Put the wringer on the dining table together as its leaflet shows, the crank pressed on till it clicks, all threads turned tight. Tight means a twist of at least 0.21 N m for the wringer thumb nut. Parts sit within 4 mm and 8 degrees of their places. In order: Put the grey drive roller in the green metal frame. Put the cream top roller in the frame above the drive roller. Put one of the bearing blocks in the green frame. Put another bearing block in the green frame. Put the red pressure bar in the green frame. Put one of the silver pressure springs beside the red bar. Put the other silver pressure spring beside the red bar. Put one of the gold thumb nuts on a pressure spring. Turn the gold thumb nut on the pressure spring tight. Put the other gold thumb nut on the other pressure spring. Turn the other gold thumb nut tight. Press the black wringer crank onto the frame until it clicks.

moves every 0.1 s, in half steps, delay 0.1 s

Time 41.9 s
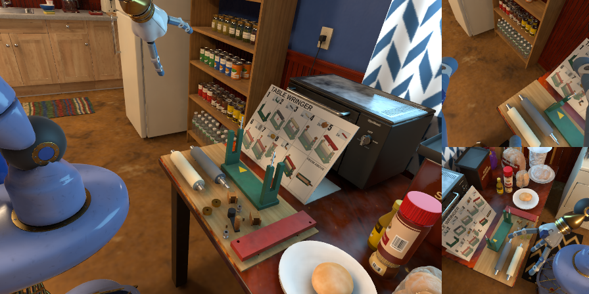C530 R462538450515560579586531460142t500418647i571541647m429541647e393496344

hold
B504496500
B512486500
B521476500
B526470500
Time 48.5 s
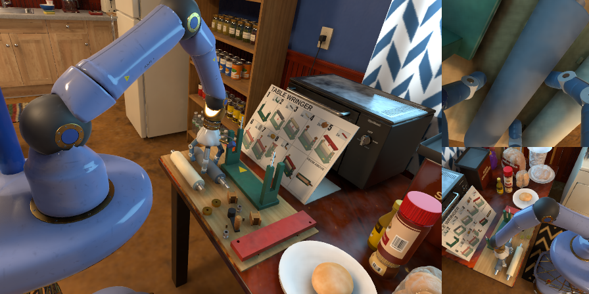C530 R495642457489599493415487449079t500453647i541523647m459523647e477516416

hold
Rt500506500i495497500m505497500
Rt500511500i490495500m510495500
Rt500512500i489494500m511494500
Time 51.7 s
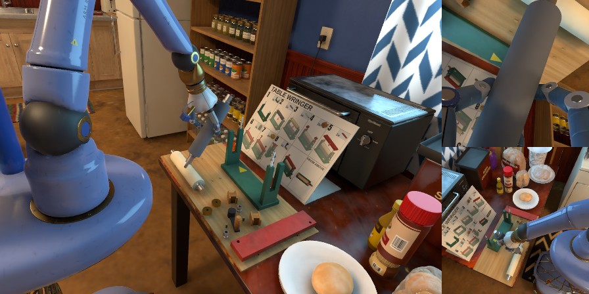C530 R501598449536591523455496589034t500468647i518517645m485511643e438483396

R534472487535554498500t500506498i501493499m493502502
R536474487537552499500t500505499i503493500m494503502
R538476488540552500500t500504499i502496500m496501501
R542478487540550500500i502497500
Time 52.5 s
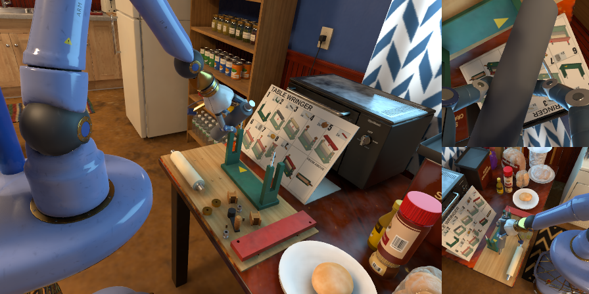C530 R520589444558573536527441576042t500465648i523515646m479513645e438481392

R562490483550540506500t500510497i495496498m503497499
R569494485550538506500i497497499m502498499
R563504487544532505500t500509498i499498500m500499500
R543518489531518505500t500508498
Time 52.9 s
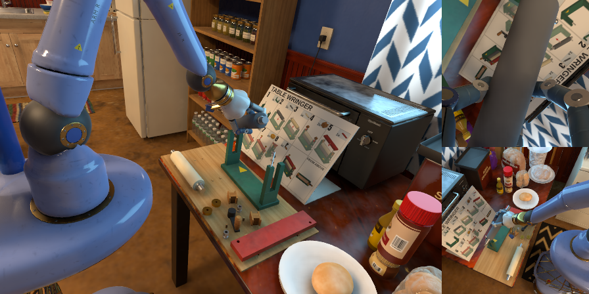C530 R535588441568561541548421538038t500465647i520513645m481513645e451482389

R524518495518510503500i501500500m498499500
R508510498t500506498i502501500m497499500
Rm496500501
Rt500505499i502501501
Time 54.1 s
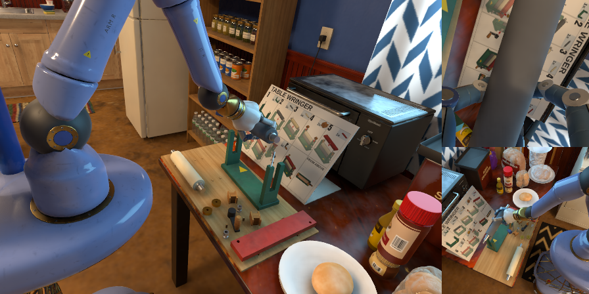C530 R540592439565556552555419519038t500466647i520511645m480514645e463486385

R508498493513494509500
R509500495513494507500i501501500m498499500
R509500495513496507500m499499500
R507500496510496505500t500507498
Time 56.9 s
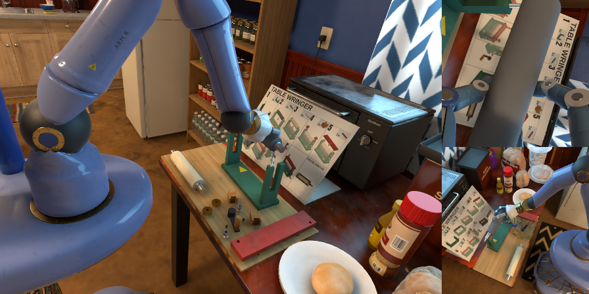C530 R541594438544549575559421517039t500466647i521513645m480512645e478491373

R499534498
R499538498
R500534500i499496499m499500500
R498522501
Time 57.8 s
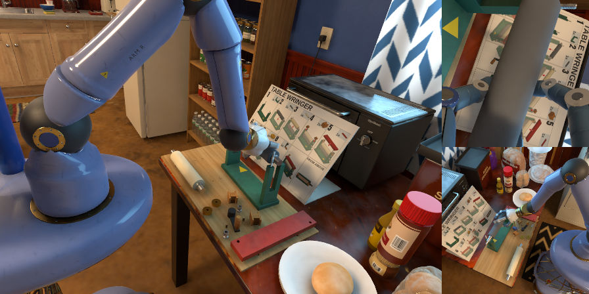C530 R541604438543548576558421517040t500466647i522513645m479512646e486498376

R499520498499500503500
R500532500
R498544501
R497552499
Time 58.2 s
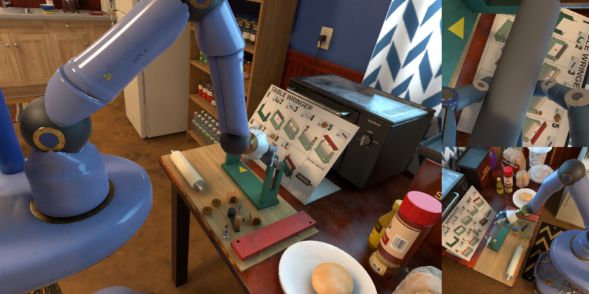C530 R541609438543549576559421518040t500466647i522513645m479512645e489501377

R499558498
R499556498
R499550498
R499540498
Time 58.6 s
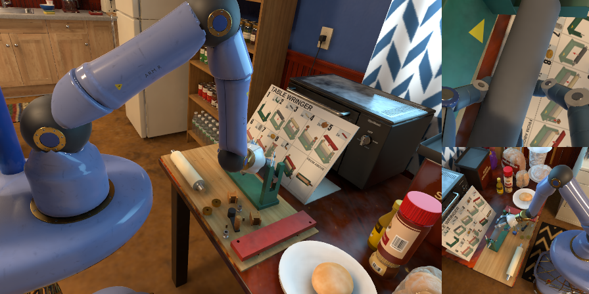C530 R541620438543549576559421518040t500466647i522513645m479512645e497512379

R497528499
R497514499
Rm499500500
R499498498
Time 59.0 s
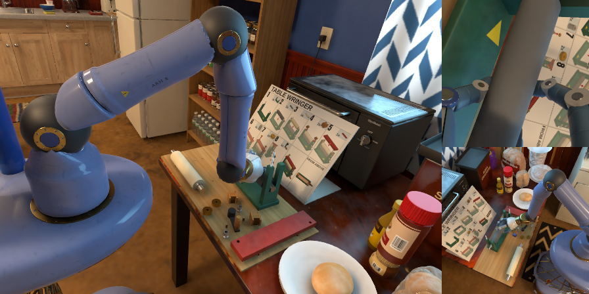C530 R541629438543549576559421518040t500466647i522513645m479512645e501518380

hold
hold
R500500500500500500500t500504499i499498500
Rt500501500i499500500
Rt500499500i501500500m499500500
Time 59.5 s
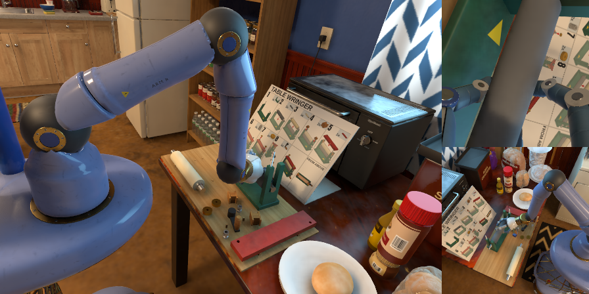C530 R541629438543549576559421518040t500466647i522513645m479512645e501518380

R497498499t500498500i502501500m498501500
R496498499t500498500i503501500m497502500
R496498499t500498500i503501500m497502500
R496496499t500493499i512506500m490506501
R496494499t500486499i515508501m485509502
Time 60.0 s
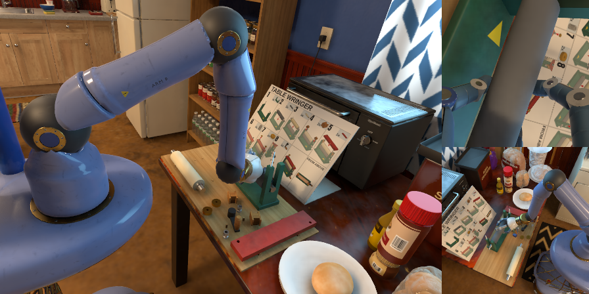C530 R540629438543549576559421518046t500463648i524515646m476514645e501518380

R496494499t500487499i517509501m483510501
R493492498t500493500
R482484495t500499500m493504500
R471476494
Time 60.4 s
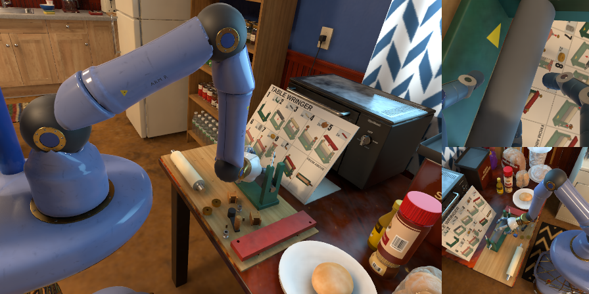C530 R539628438543549576559421518080t500449647i540523647m460523647e500516380

R464470492
R458466492t500503500i499499500m501499500
R450468494496500501500t500504500i495497500m505497500
R439474500489500505500t500502500i499499500m501499500
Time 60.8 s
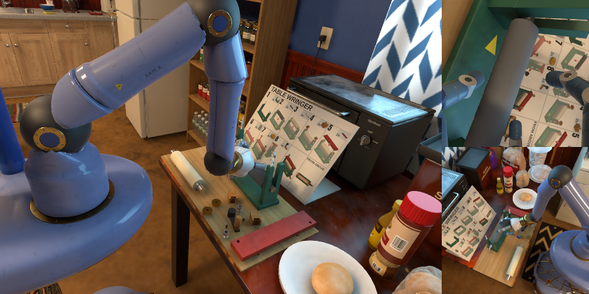C530 R531621436543549576559421518083t500450647i542524647m458525647e495509379

R426484510476502511500
R412494519466506519500
R405504523457508524500
R405510525449508526500
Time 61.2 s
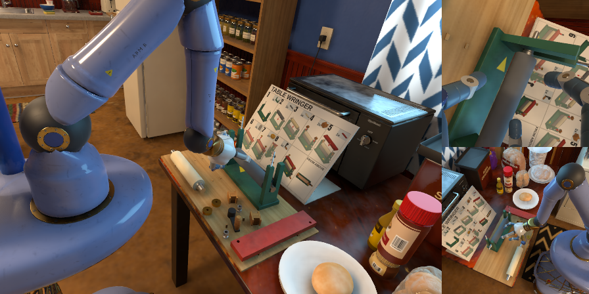C530 R515618437540564565565430528079t500453647i541523647m459523647e481497385

R404512528447508525500
R404516528449508524500
R405522531453508525500
R414524533460508521500
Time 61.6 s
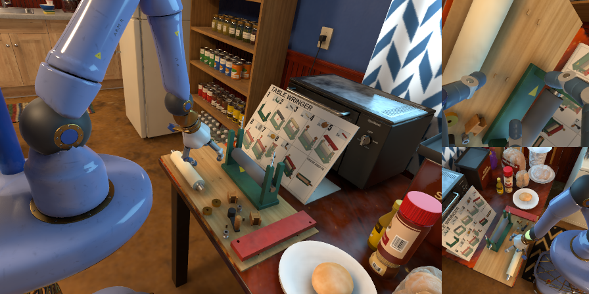C530 R497621441531587538576453545079t500453647i541524647m459524647e458489398

R439528525473506513500
R467530516485502507500
R490522507492500502500
R497508503
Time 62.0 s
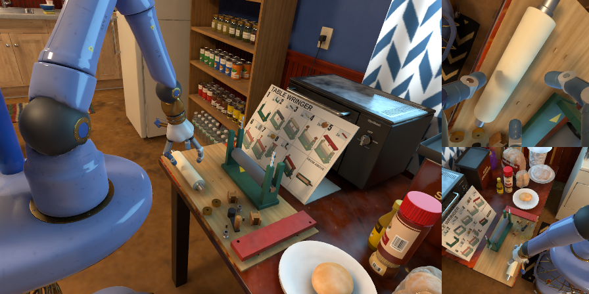C530 R481627445521597514583475550079t500453647i541523647m459524647e442493413

hold
hold
hold
hold
R505518503
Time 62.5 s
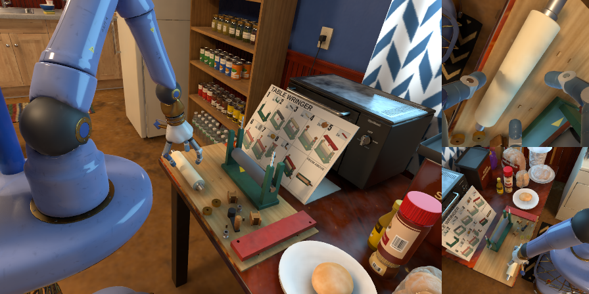C530 R480629446521597511583477550079t500453647i541523647m459524647e441494414

R509536503
R510540505
R510538505
R508534504
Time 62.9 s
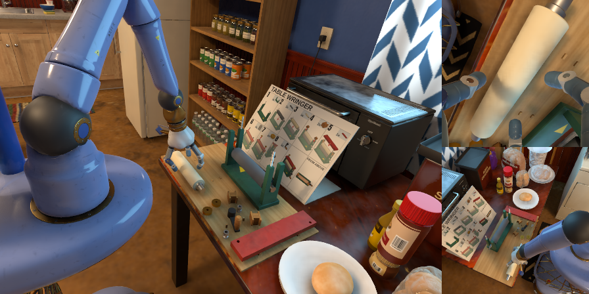C530 R481634446521597511583477550079t500453647i541523647m459524647e445499418

R508530504
R505516503
R500504500
hold
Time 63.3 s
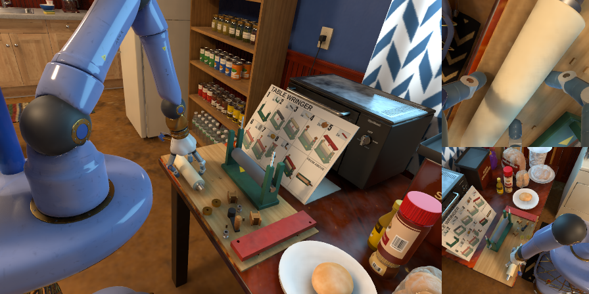C530 R483641447520597511583477550079t500453647i541523647m459524647e449503422

R500502500t500503500i497499500m503499500
Rt500508500i493496500m507496500
Rt500512500i489494500m510494500
Rt500512500i490494500m510494500
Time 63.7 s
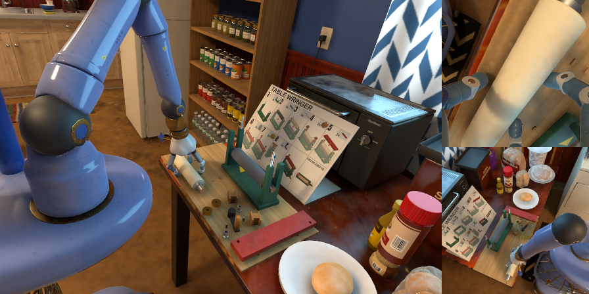C530 R483642447520597511583477550075t500455647i539523647m461523647e449504422

Rt500511500i490494500m510494500
Rt500509497i489494496m511493496
Rt500523491i473484487m527484487
Rt500535482i461476473m539477473
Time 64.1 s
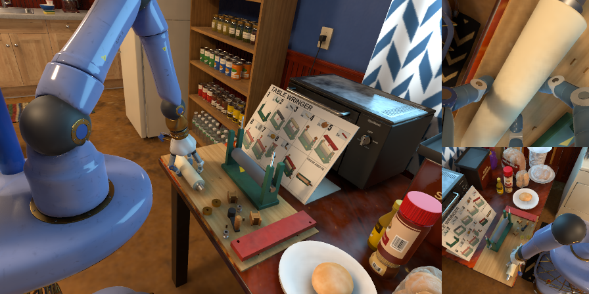C530 R483642447520597511583477550053t500463647i528518646m472518646e450504422

Rt500536482m536477475
Rt500540480i471477477m529477477
Rt500538483i481480486m518480486
Rt500535485i486482490m513482490
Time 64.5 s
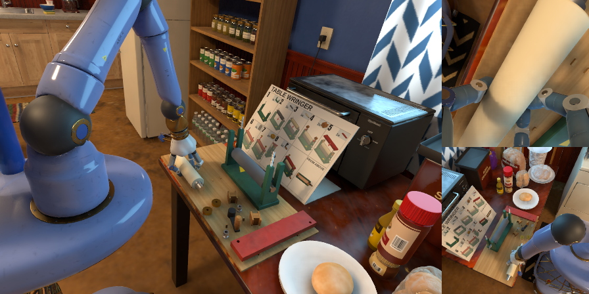C530 R483642447521597512583476550030t500465646i508515638m494515637e450504422

Rt500533487i490483493m510483493
Rt500529489i492484494m508484494
Rt500526490i495486495m505486495
R499494498t500523492i498488497m502487497
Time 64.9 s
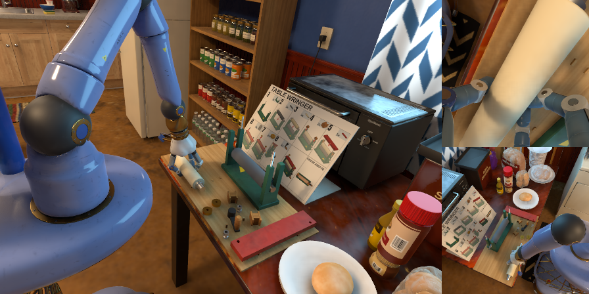C530 R483642447521597512583476550031t500465646i508516640m492516640e450504422

R499492498t500521493i500489498m499489498
Rt500519494i502490499m497490499
Rt500518495i503491500m497491500
Rt500517495i504491500m496491500
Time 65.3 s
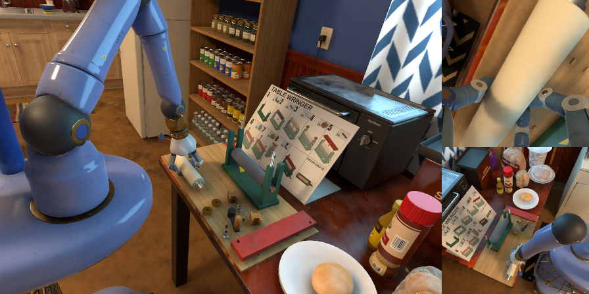C530 R483642447521597512583476550033t500464647i509516641m491516641e449503422

hold
R500484500t500516495i505492500m495492500
R500462500t500516496
R502436499m495492501
R508412498502502499500
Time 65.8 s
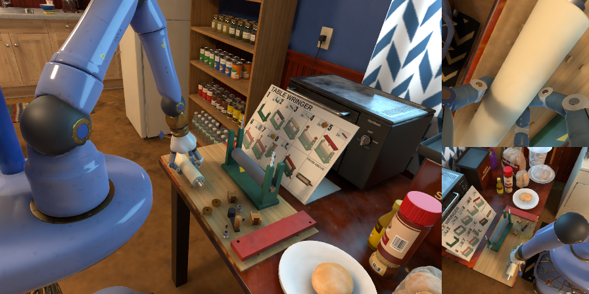C530 R483640447521597511583476550034t500464647i510516641m490516641e448501420

R516400497501502497500
R525400494501502497500t500515496i506493501m495493501
R538404495501502497500i506494501m494493501
R550410493501502496500t500514496i507494501m493494501
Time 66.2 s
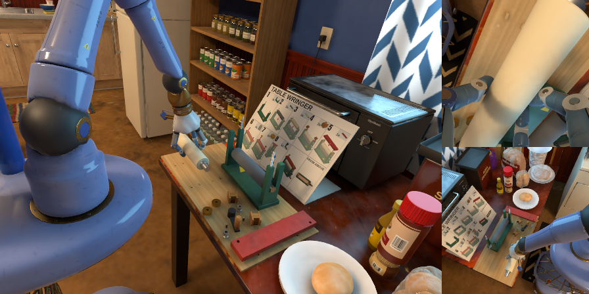C530 R487618447522597513583474549034t500464647i511516641m489516642e440489407

R560416492501504496500t500513496
R572422490501504496500i506494501
R580434488501502496500t500515496i503493500m496493500
R584446489503502495500t500517495i500492499m499491499
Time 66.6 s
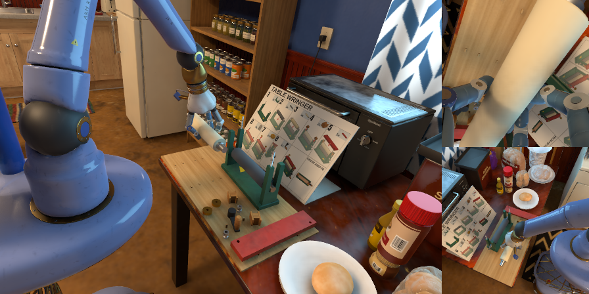C530 R500599445525596514583472547037t500463647i513516642m487516643e439483397

R590454487t500518495i499491498m501491498
R596462485501502497500
R598472486503504495500i500492499
R596484487t500517495i501492499m499492499
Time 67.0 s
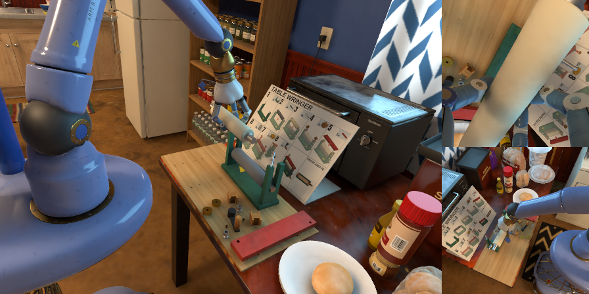C530 R517590443527595515583469546036t500464647i513516642m487516643e447484396

R582500487
R556516491501500497500t500516495i502493499m498493499
R528518496t500515496
R508508498i503493500m497493500
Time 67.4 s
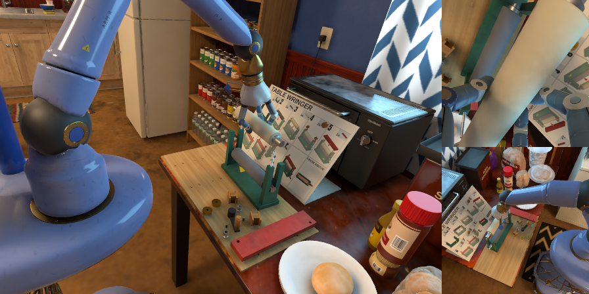C530 R538590440529595515584468544036t500464647i513516642m487516643e457489399

R499500498t500516495i502492499m498492499
Rt500517495i501492499m499492499
hold
hold
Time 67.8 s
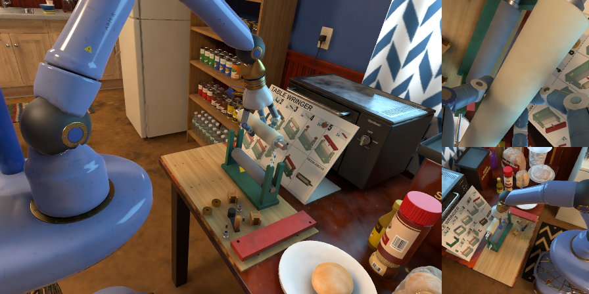C530 R539592440529594516583467544036t500464647i513516642m487516643e458489399

hold
R498498501
hold
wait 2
R497514499
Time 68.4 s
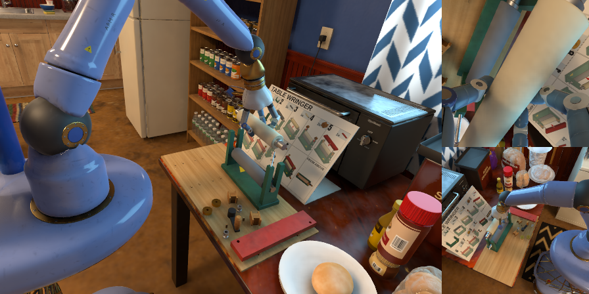C530 R539592440529594516583467544036t500464647i513516642m487516642e458489399

R497534499500502500500
R497552499
R497562499
R499556498
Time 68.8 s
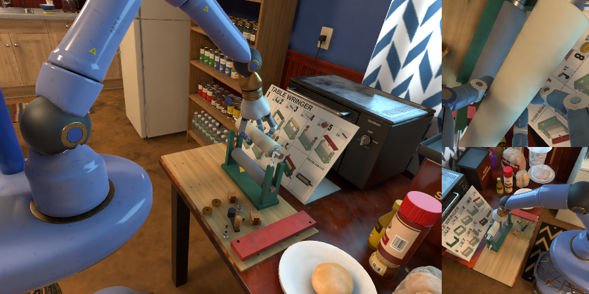C530 R538602440530594515584467543036t500464647i513516642m487516642e460492402

R499544498
R497544499
R497546499
R499538498
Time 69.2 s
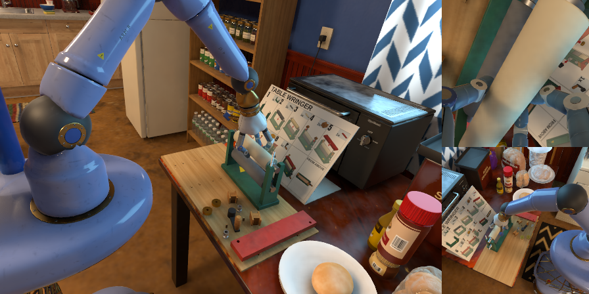C530 R538613440530594515584467544036t500464647i513516642m487516642e466497405

R499524498
R499510498
hold
hold
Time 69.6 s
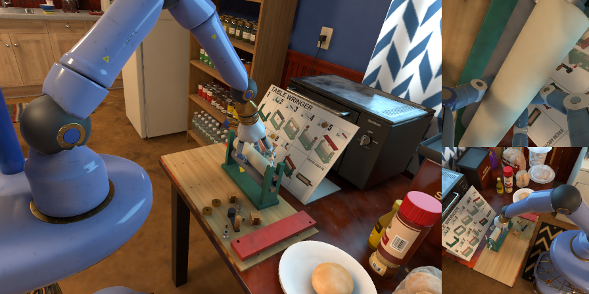C530 R538619440530594516584466543036t500464647i513516642m487516642e469500406

R498500501t500516495i501494499m499494499
R498502501t500510497i506497501m494497501
R498500501t500499499i517503504m484503504
Rt500492500i524507504m476507504
R499496498t500490500i524507503m476507503
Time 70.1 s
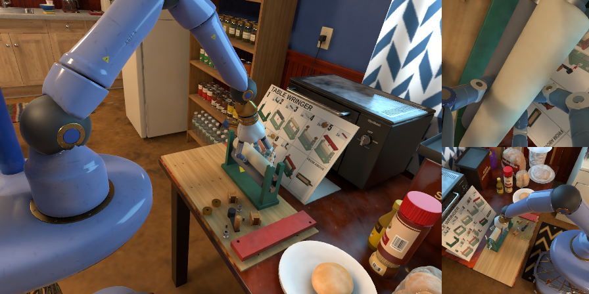C530 R538619440530594516584467543040t500464647i516518643m484518643e469500406

Rt500491500i516504501m484505501
R497496499t500496500i507501500m493501500
R497492499t500499500i501499500m498499500
R492478496t500501500
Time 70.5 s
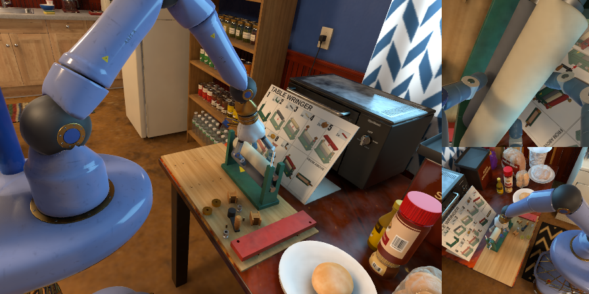C530 R538618440529594516584467544076t500454647i540523646m460523647e469499406

R487462493i499500500m501500500
R484452488m501500500
R480452481t500503500i498499500m503499500
R467466456t500508500i493496500m507496500
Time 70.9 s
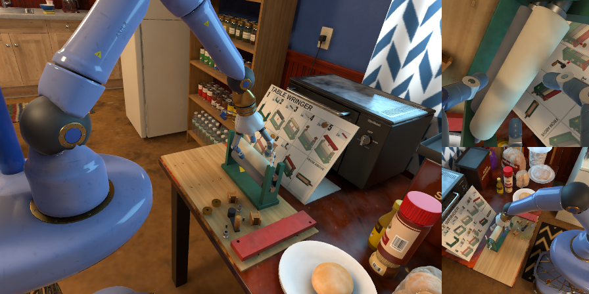C530 R535609438530594516584466543075t500455647i539523646m461523647e464494403

R455486430501498502500t500512500i490494500m510494500
R453508416504496507500t500512500i490494500m510494500
R456526413510492512500t500504499i495497499m505497499
R467540428516488518500t500516495i481489493m520489493e553496413
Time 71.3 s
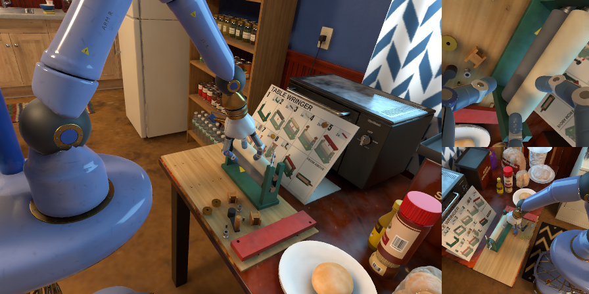C530 R525608422526595519583468545052t500467647i530517646m470517647e460486391

R476544443522484523500t500503500i497498500m503498500e569514418
R484552455527480525500t500510498i489494497m511493497e583532416
R496572468531478526500t500495502i506504503m494503503
R504586480535478527500m495503502
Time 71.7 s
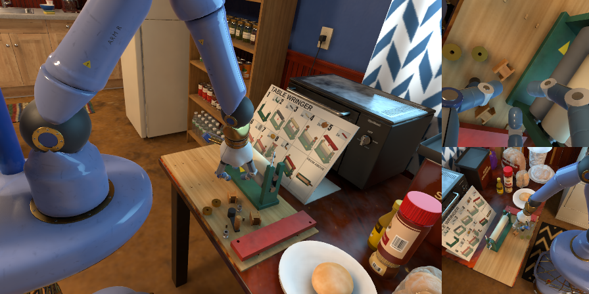C530 R519619411507593537582473550031t500475645i520512644m480511644e474489372

R510572497527484519500
R508552506516492510500
R504528507
hold
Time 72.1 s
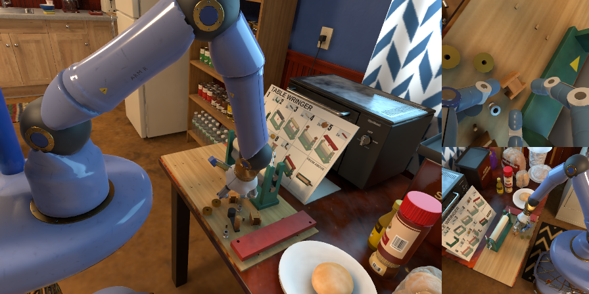C530 R520633411492585552580475554043t500471646i526515646m474515647e494505360

R500500500502500499500
hold
hold
R500514508
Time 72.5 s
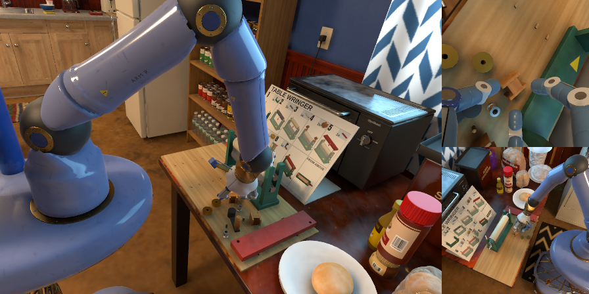C530 R520633411492585553580474554044t500470646i526515646m474515647e495506359

R498526515t500502500i499499500m502499500
R499528517t500504500i497498500m504498500
R498524515
R499514509t500501500i499499500m501500500
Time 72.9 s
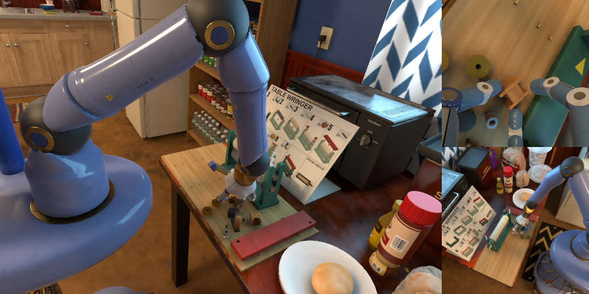C530 R520638415492585553580474554039t500473646i524514646m476514647e498510360

Rt500503499i496498499m505497498
Rt500501500i499499500m501499500
Ri498499500m502498499
Rt500503500i496498499m504497499
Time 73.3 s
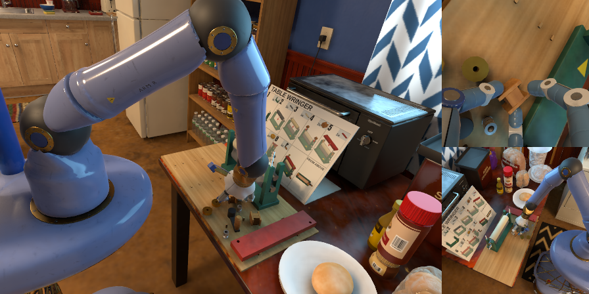C530 R520639415492585553580474554034t500475646i522513646m479512646e499512360

Rt500503499m505497498
Rt500504499i496498499
Ri497498499m504497499
hold
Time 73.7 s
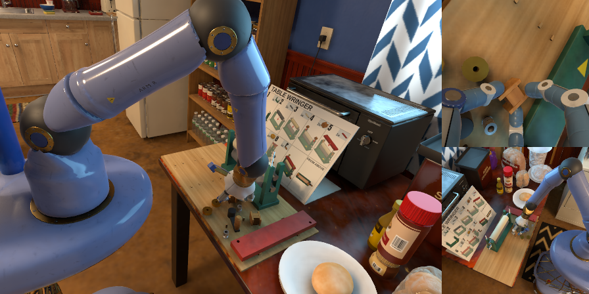C530 R520639415492585553580474554029t500476646i518511645m481512645e499512360

Rm503496499
R500496500t500504499
R499480498498500501500
R500458494498504501500
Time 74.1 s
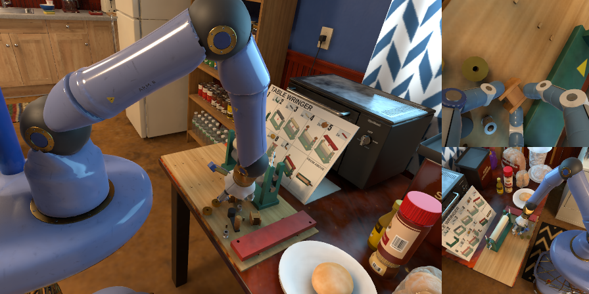C530 R520639415492585552580474554027t500477646i517510644m482512646e499512360

R502432493496516501500
R504412492494528502500
R505402494492538502500m503495498
R508400493490546503500
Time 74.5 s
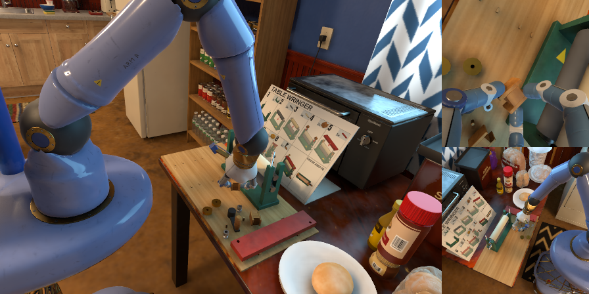C530 R521625414498586551586476545027t500477646i517510644m481512646e488499363

R513400494492552502500
R518402497496558501500
R524404497500560500500
R531406499501560497500
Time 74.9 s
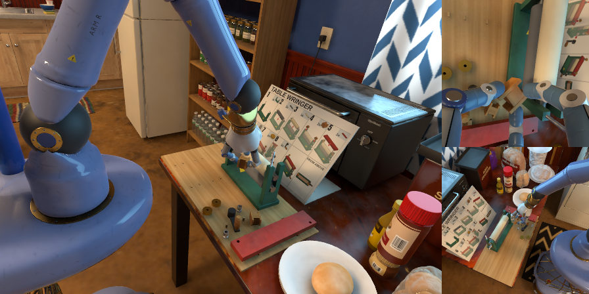C530 R524603412515589543597479508027t500477646i517510644m481512646e465484368

R544412499503558497500
R555422502507556496500
R571448505509552495500
R580480509509544495500
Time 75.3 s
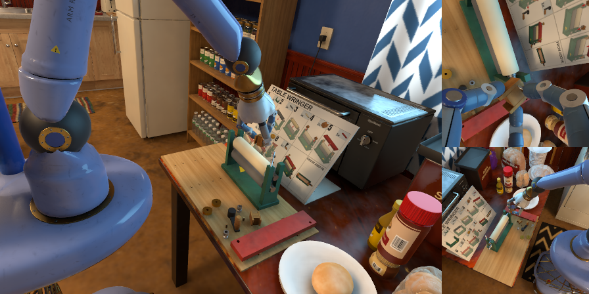C530 R536582412537587533589477461027t500477646i517510644m481512646e451478370

R563524508509532495500
R535558506506520494500m502494499
R513566500503512495500
R502562499
